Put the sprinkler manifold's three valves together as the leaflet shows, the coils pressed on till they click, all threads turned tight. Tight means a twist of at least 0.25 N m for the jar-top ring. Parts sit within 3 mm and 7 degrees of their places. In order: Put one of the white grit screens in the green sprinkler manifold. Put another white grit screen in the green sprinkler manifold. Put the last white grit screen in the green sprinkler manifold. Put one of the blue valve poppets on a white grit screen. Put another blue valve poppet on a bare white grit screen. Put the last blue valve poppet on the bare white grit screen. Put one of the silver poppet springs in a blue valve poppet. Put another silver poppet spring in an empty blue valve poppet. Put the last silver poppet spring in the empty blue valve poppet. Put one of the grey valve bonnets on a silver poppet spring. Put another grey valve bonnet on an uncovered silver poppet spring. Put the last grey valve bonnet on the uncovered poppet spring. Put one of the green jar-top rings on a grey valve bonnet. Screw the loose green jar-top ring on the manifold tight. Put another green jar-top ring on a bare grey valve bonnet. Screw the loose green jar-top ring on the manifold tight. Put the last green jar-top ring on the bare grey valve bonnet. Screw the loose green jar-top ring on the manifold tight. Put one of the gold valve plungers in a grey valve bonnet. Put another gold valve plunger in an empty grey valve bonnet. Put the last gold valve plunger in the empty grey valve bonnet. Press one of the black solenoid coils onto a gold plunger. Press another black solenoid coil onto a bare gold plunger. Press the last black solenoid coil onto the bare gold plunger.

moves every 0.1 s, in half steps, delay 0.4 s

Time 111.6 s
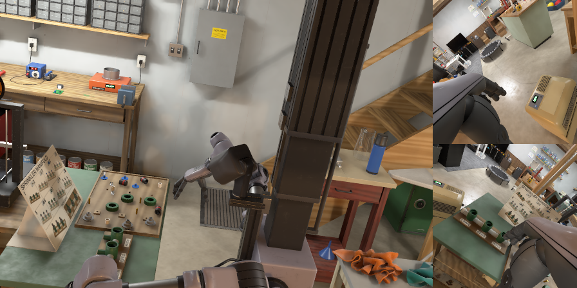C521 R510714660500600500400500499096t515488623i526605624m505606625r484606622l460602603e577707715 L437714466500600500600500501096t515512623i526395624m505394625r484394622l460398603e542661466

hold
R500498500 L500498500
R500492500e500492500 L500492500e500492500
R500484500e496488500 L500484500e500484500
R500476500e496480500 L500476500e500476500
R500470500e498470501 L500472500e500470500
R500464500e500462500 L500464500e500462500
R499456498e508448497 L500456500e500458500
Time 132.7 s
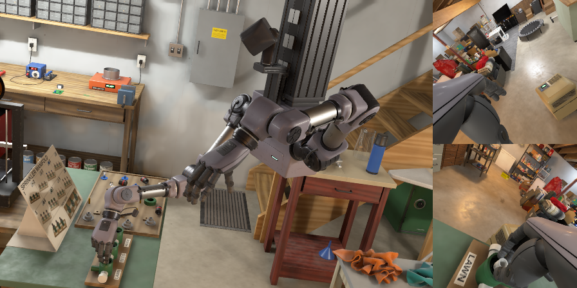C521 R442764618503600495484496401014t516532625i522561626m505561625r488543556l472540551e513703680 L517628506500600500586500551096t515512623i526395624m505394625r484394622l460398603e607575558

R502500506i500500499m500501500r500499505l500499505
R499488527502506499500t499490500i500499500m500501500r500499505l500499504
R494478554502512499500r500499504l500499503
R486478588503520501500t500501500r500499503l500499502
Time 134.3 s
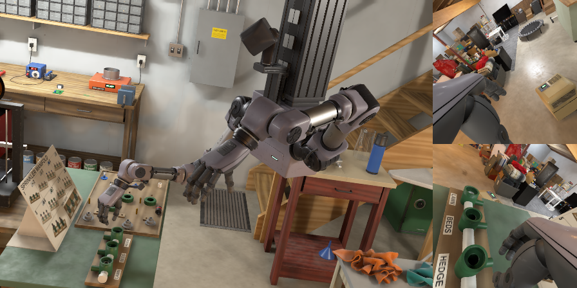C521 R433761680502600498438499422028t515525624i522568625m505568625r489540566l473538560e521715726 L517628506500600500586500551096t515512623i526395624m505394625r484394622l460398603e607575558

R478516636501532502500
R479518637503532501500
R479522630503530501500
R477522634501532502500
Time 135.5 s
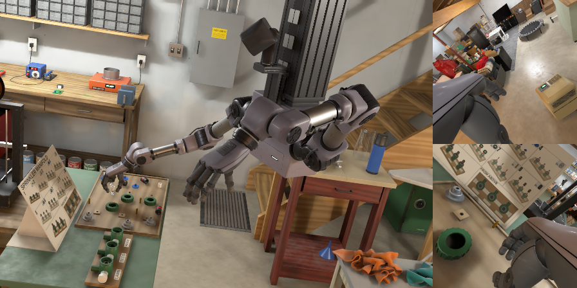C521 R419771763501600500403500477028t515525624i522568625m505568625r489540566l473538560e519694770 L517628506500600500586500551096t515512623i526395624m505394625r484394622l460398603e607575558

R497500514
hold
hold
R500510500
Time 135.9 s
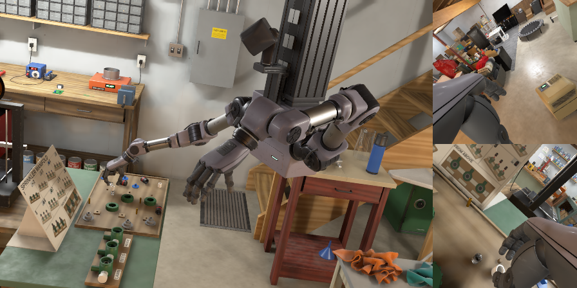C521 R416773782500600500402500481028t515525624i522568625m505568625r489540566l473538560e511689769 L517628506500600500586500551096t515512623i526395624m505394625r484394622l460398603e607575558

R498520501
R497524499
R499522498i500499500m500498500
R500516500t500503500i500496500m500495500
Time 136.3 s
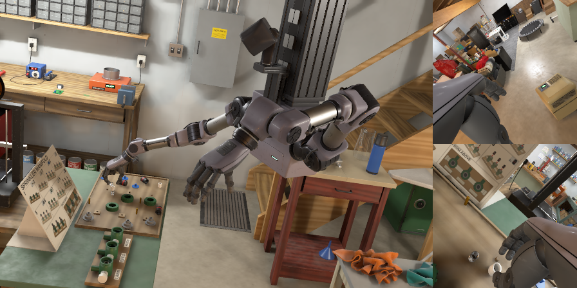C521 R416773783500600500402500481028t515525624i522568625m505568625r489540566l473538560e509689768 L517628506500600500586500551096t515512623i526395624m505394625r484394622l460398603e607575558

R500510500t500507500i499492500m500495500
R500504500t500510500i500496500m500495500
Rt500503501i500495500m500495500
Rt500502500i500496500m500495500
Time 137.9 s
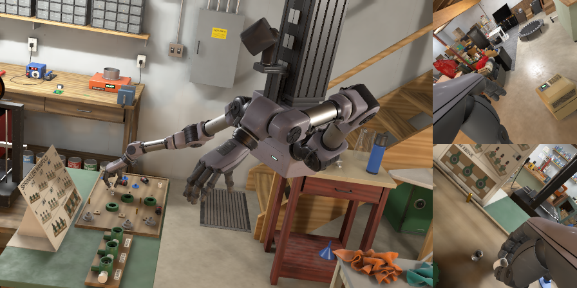C521 R416775782500600500402500480012t515533624i522560625m505560625r489540561l473538555e506690764 L517628506500600500586500551096t515512623i526395624m505394625r484394622l460398603e607575558

R525478369497476499500t501508498m500496498r500501498
R526478374497476499500l500501499
R524478375499476498500
R524480372499476498500
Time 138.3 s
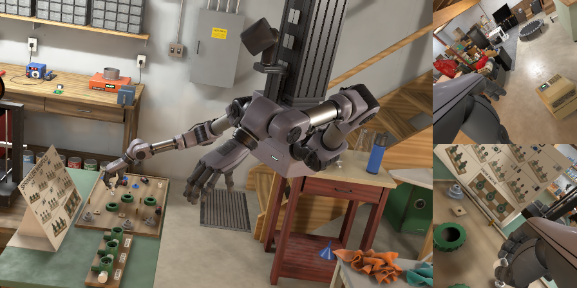C521 R419768764500600501405501469011t515534624i522560625m505560626r488541558l473539553e518690773 L517628506500600500586500551096t515512623i526395624m505394625r484394622l460398603e607575558

R522482369500476500500
R524484375498476501500
R525486369497476499500
R524490372499476498500
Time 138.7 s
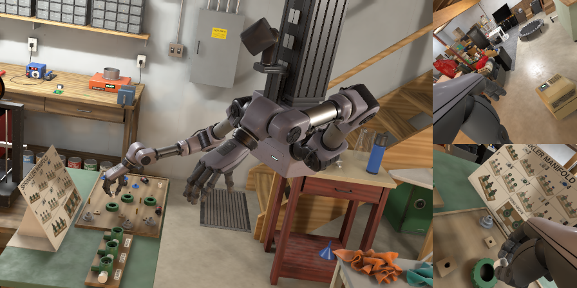C521 R425763735500600501412501452011t515534624i522560625m505560625r488542556l472540551e522695770 L517628506500600500586500551096t515512623i526395624m505394625r484394622l460398603e607575558

R523492373500476500500
R524494372500476500500
R524496372499476498500
R524498375499476498500
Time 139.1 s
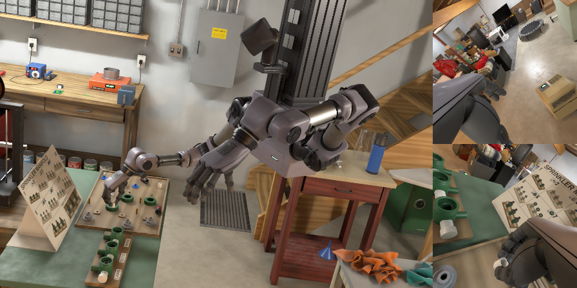C521 R430760708500600500421500438011t515534624i522560625m505560625r488542556l472540551e524706756 L517628506500600500586500551096t515512623i526395624m505394625r484394622l460398603e607575558

R524498375500478500500
R524498372500478500500
R524500375500478500500
R522500383500478500500
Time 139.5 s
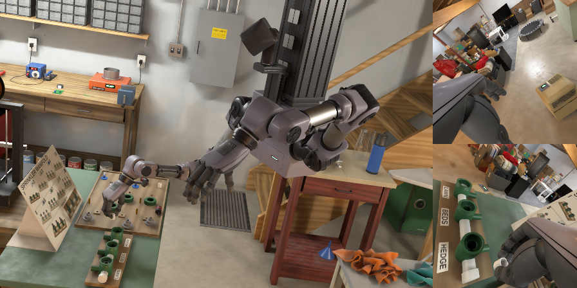C521 R435759682500600500433500425011t515534624i522560625m505560625r488542556l472540551e525715734 L517628506500600500586500551096t515512623i526395624m505394625r484394622l460398603e607575558

R518504407500484500500
R513508432500490500500
R507508467
hold
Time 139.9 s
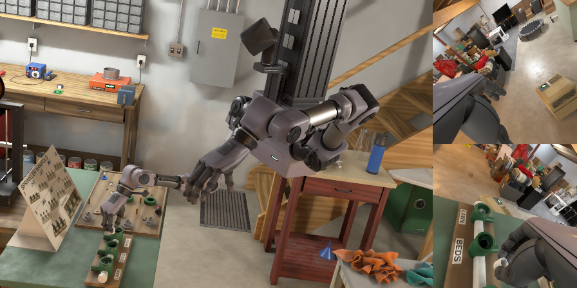C521 R440759656500600500446500416011t515534624i522560625m505560625r488542556l472540551e526717709 L517628506500600500586500551096t515512623i526395624m505394625r484394622l460398603e607575558

hold
hold
R502500503497500509500
R503500505492500517500
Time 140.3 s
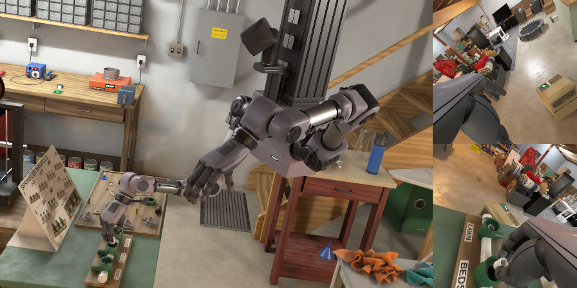C521 R442760644500600501452501413011t515534624i522560625m505560625r488542556l472540551e526715697 L517628506500600500586500551096t515512623i526395624m505394625r484394622l460398603e607575558

R505504504494500513500
R501506502
R499512498
R500518500
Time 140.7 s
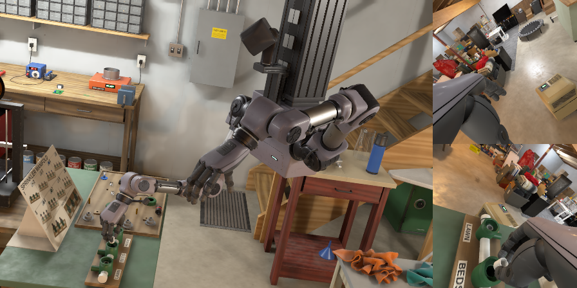C521 R442760645496600499451497413011t515534624i522560625m505560625r488542556l472540551e527716697 L517628506500600500586500551096t515512623i526395624m505394625r484394622l460398603e607575558

R500518500
R498514501t501506498i500498500m500497499r500501500
R500510500t500502500i500499500m500499500
R500506500t500499500i500500499m500501500r500499500
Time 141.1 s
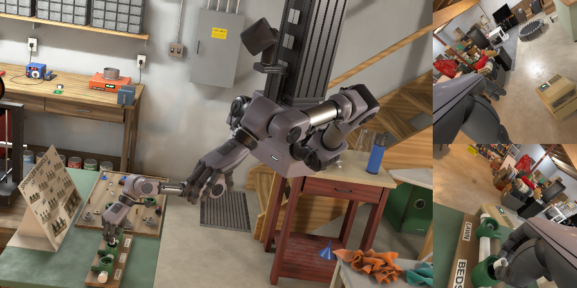C521 R443762645492600497452494413011t515534624i522560625m505560625r488542556l472540551e530717698 L517628506500600500586500551096t515512623i526395624m505394625r484394622l460398603e607575558

Ri500500499r500499500
Rt500499500i500501500m500501500
Ri500502501m500501500
Rt500496500i500503500m500503500
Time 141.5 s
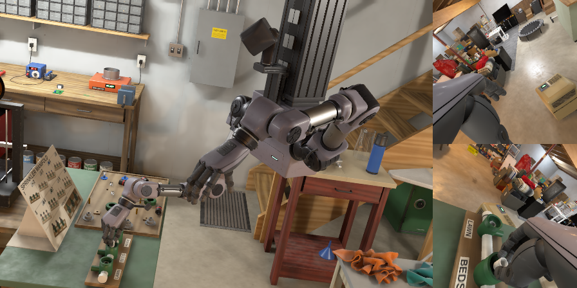C521 R442764645492600497452494413013t515533625i522561625m505561626r488543556l472540551e530717699 L517628506500600500586500551096t515512623i526395624m505394625r484394622l460398603e607575558

Rt500493500i500505500m500506500r500499503l500499502
Rt500492500i501506500m500504500r500499505l500499504
R501500502t500491501r500499505l500499505
Ri500501501r500499506l500499505
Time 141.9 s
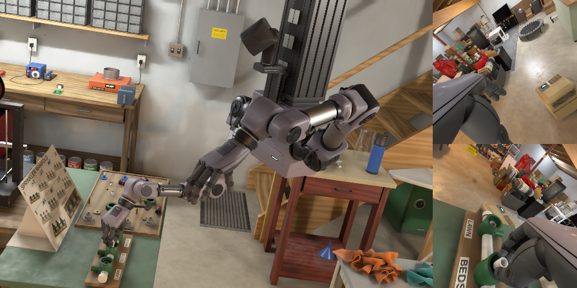C521 R442765645492600497452494413015t515533624i522563625m505562626r488542556l472540551e530717699 L517628506500600500586500551096t515512623i526395624m505394625r484394622l460398603e607575558

R502496506t500490501m500501500r500499505l500499504
R500478519t500489501
R500464540
R495474577502502499500t500501500i500500499
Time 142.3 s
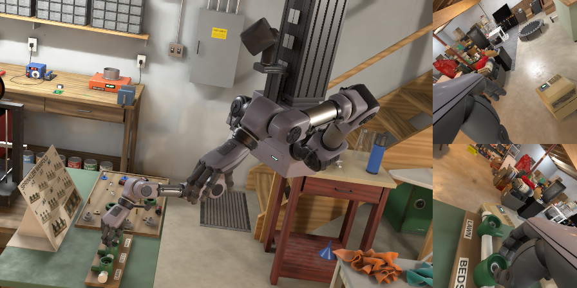C521 R442764645492600497452493413023t515530624i522568625m505567626r489541561l473539556e530717699 L517628506500600500586500551096t515512623i526395624m505394625r484394622l460398603e607575558

R496496612502504496500t500505500
R496508629502504496500
R495510632501504497500i500501500
R495510632501504497500
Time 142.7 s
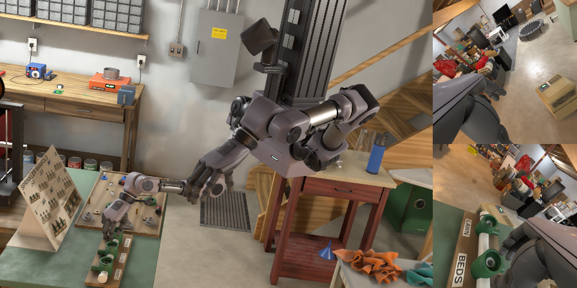C521 R442759650492600497452494413033t515520625i522568626m505568626r489540566l473538559e530718702 L517627506500600500586500551096t515512623i526395624m505394625r484394622l460398603e607575558

R496510629501504497500
R497510628502504496500
R498510630502504496500
R503510629502504499500
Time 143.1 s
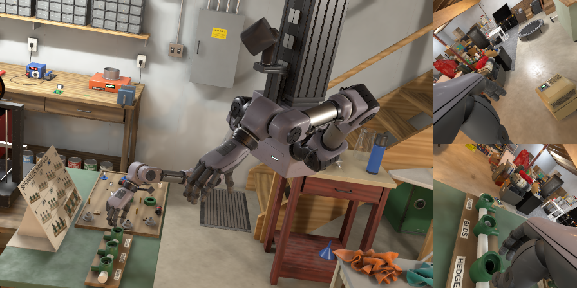C521 R441761677494600499449496414028t515525625i522568625m505568626r489540566l473538559e529718726 L517628506500600500586500551096t515512623i526395624m505394625r484394622l460398603e607575558

R507510632502504499500
R513512630502504496500
R514510629502504496500
R523510631501504497500
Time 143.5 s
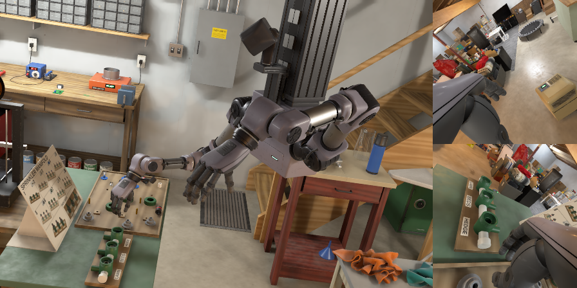C521 R441763703496600500446498416028t515525625i522568625m505568626r489540566l473538559e528709754 L517628506500600500586500551096t515512623i526395624m505394625r484394622l460398603e607575558

R526510628499504498500
R531510621499504498500
R533510617499504498500
R535510606499504498500
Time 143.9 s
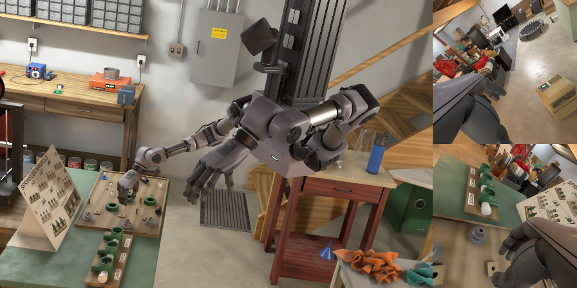C521 R444765730498600502444500417028t515525625i522568625m505568626r489540566l473538559e527691777 L517628506500600500586500551096t515512623i526395624m505394625r484394622l460398603e607575558

R534508593
R535508591501504497500
R542508602501504497500
R547508613499504498500
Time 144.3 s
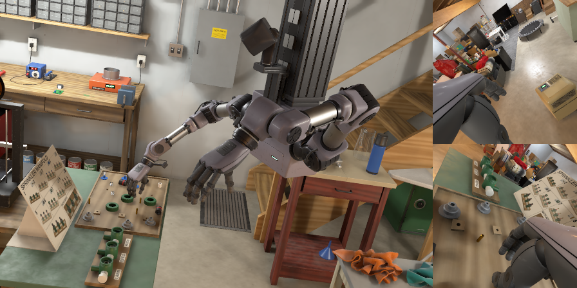C521 R450767755498600501442500419028t515525625i522568625m505568626r489540566l473538559e522667791 L517628506500600500586500551096t515512623i526395624m505394625r484394622l460398603e607575558

R549506620497504499500
R548508614
R549510616499504498500
R545512609
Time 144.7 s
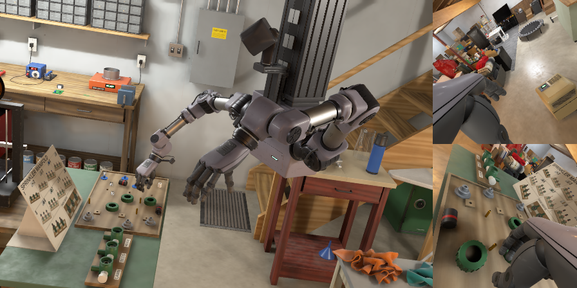C521 R458769775499600502440501420028t515525625i522568625m505568626r489540566l473538559e517655792 L517628506500600500586500551096t515512623i526395624m505394625r484394622l460398603e607575558

R531512585
R523516557499502498500
R511512528
hold
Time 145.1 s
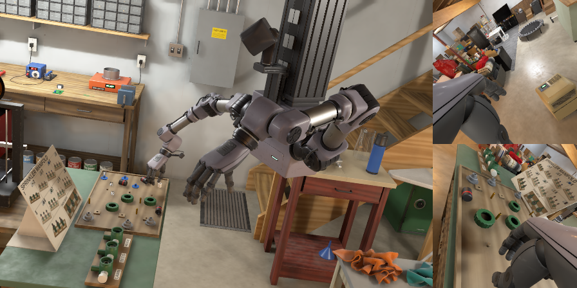C521 R468770800499600500437500422028t515525625i522568625m505568626r489540566l473538559e521659793 L517628506500600500586500551096t515512623i526395624m505394625r484394622l460398603e607575558

hold
R498500501502500499500
hold
hold
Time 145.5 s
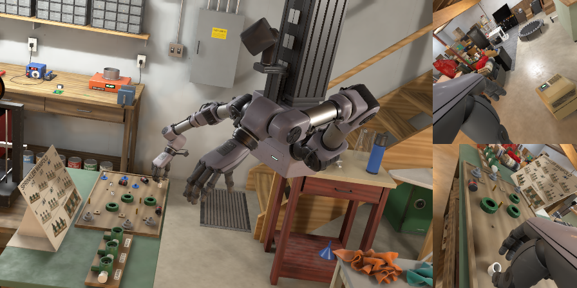C521 R472773810500600499437499423028t515525625i522568625m505568626r489540566l473538559e524668790 L517628506500600500586500551096t515512623i526395624m505394625r484394622l460398603e607575558

R500508500
R502516499
R501522497
R499522498t500502500i500499500m500498500
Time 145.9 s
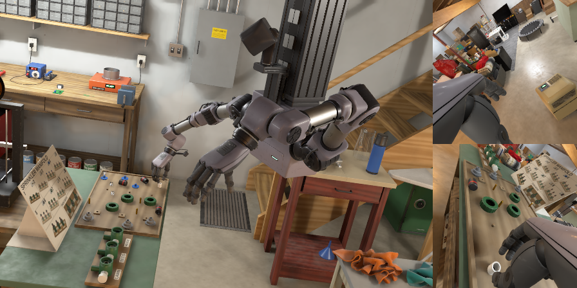C521 R472773810500600500437500423028t515525625i522568625m505568626r489540566l473538559e524668790 L517628506500600500586500551096t515512623i526395624m505394625r484394622l460398603e607575558

R499516498t500506500i500495500m500494500
R502510499i499492500
Rt500505500i500495500m500494500
Rt500505500i500495500m500495500
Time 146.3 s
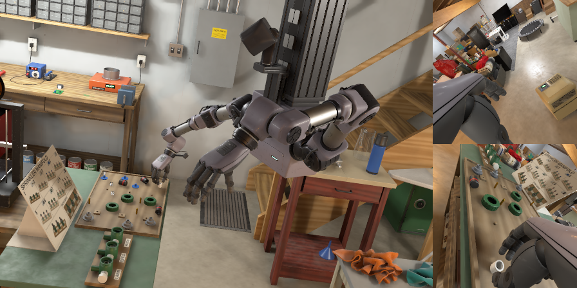C521 R472776810500600500437500423028t515525625i522568625m505568626r489540566l473538559e524672789 L517628506500600500586500551096t515512623i526395624m505394625r484394622l460398603e607575558

Rt500505500i500497500
Rt500504499m500498499
Rt500508497i500497498m500496497r500500498l500500498
Rr500500497
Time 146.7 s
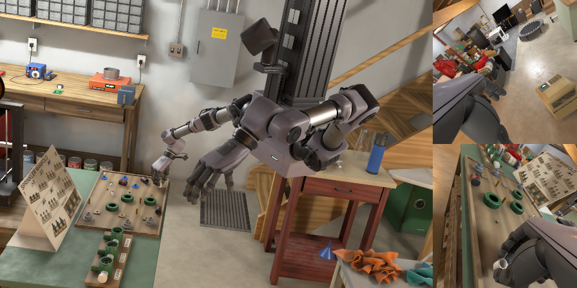C521 R472778810500600500437500423015t515531625i522562625m505561626r489540566l473538559e523675787 L517628506500600500586500551096t515512623i526395624m505394625r484394622l460398603e607575558

Rt501509497i500495498m500494498l500500497
Rm500495499r500500497
R496496498i500495500r500500497l500500498
R489482483l500500498
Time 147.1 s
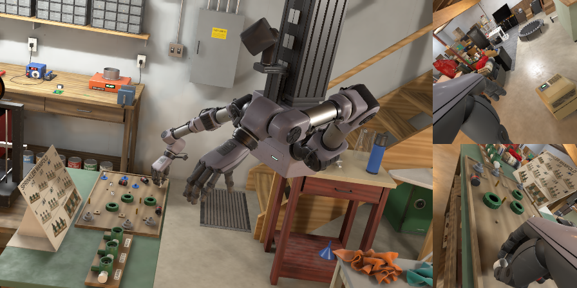C521 R472778810500600500437500423012t515533624i522560625m505559625r489540565l473538558e523675787 L517628506500600500586500551096t515512623i526395624m505394625r484394622l460398603e607575558

R478466462m500495498r500500497l500500498
R466464429
R454470399r500501497l500501498
R447476382
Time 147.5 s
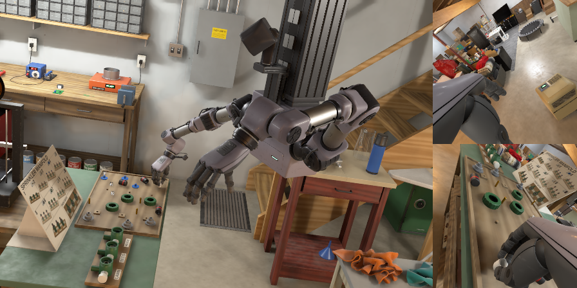C521 R471777809500600500437500423011t515533624i522560625m505559626r489540561l473538555e523675787 L517628506500600500586500551096t515512623i526395624m505394625r484394622l460398603e607575558

R444474381
R444474384i500495498r500501499l500501498
R447476384
R455480393
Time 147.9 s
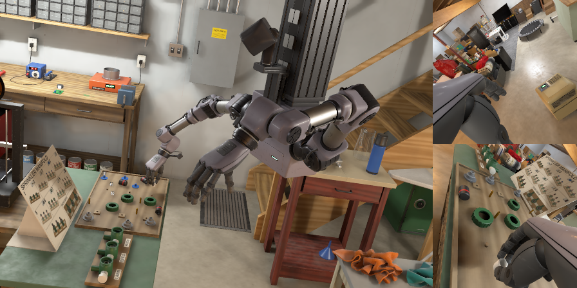C521 R464771793500600501437501423011t515533624i522560626m505559626r488540557l473538553e522661792 L517628506500600500586500551096t515512623i526395624m505394625r484394622l460398603e607575558

R463484407r500502499l500501500
R467484409
R471486407498500501500
R473486403
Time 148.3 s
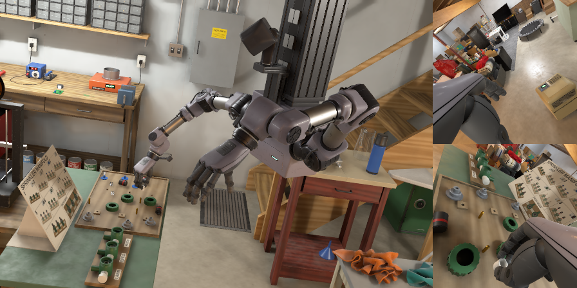C521 R453766769500600501437501422011t515533624i522560625m505559626r488541556l472540551e516654792 L517628506500600500586500551096t515512623i526395624m505394625r484394622l460398603e607575558

R476490397
R478490381
R481490372
R487490373
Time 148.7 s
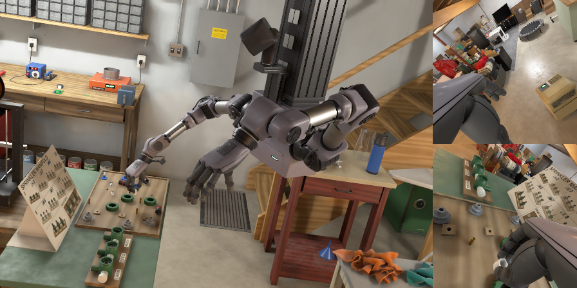C521 R446762750501600500437500422011t515533624i522559625m505559626r488543555l472540551e519662791 L517628506500600500586500551096t515512623i526395624m505394625r484394622l460398603e607575558

R493492368
R501496369
R503498369
R504498366
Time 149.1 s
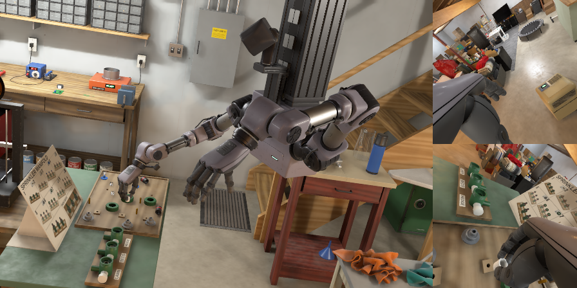C521 R442760726500600500437500422011t515533624i522559625m505559626r488543555l472540551e526685781 L517628506500600500586500551096t515512623i526395624m505394625r484394622l460398603e607575558

R504496371
R504496374
R503502391
R501508416
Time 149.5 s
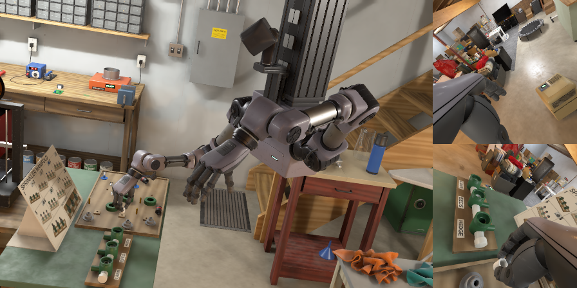C521 R442759699500600500437500423011t515533624i522559625m505559626r488543555l472540551e529708757 L517628506500600500586500551096t515512623i526395624m505394625r484394622l460398603e607575558

R498508453
R498504482
hold
R500500500
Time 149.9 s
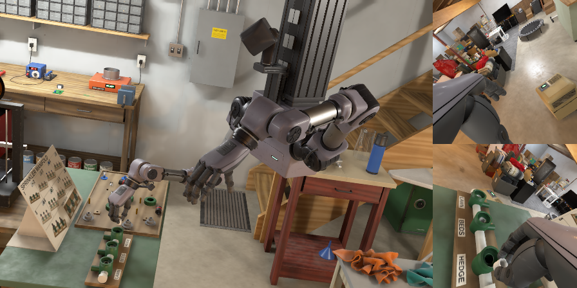C521 R442759674500600500437500422011t515533624i522559625m505559626r488543555l472540551e530718728 L517627506500600500586500551096t515512623i526395624m505394625r484394622l460398603e607575558

R500500500
R501500502498500504500
R502500503494500506500
R502502503494500506500
R499504503
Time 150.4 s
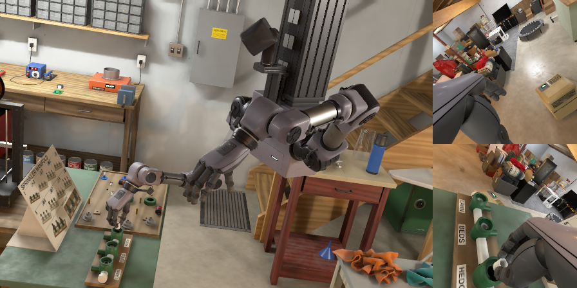C521 R442760670500600500437500422011t515533624i522559625m505559626r488543555l472540551e530719720 L517628506500600500586500551096t515512623i526395624m505394625r484394622l460398603e607575558

R500510500
R500516500
R502518499
R500516500t501508498
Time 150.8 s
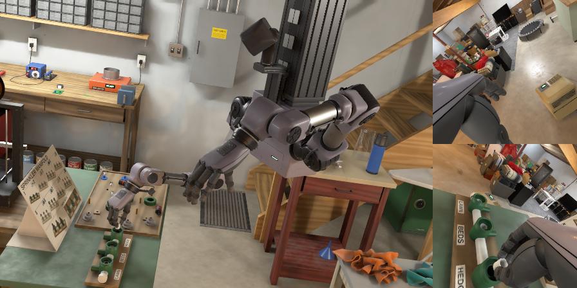C521 R442760671497600497437496422011t515533624i522559625m505559626r488543555l472540551e532719722 L517628506500600500586500551096t515512623i526395624m505394625r484394622l460398603e607575558

R500514500t500504499i500498499m500498499
R500508500t500500499i500501500m500501500
R500504500t500499500
Ri500501500m500501500
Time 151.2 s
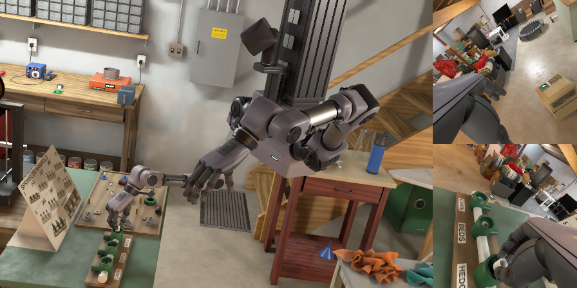C521 R442763671497600497437496422011t515533624i522559625m505559626r488543555l472540551e532719722 L517628506500600500586500551096t515512623i526395624m505394625r484394622l460398603e607575558

Rt500499500i500501500m500501500
Rt500498500i500502500m500502500
Rt500494500i501506500m500506499r500499501l500500501
Rt500492500m500507499r500498505l500499504
